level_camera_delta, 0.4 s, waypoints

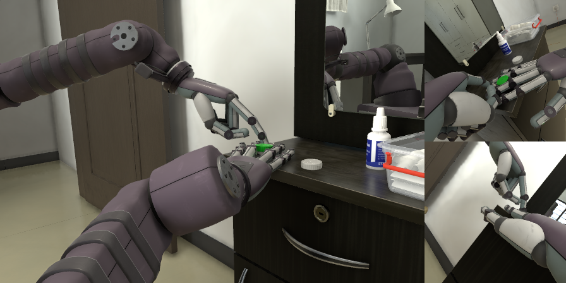R 40 253 589, 19 82 54, 28 -57 77, 55, tips 76 99 97, 37 164 104, 11 174 111, -33 165 104, -54 141 86. L 16 171 683, 18 97 -17, -97 21 14, 0, tips 34 -88 106, 26 -119 139, 5 -31 67, -9 -29 61, -21 -31 56. Camera 789, -1 21 98, 100 4 0

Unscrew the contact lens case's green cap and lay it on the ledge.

R497510511492497502502t500500500i500504493m469504490r530496507l500500498 L497523484503506509500t500501500i508529507m500500500r500500500l500500500
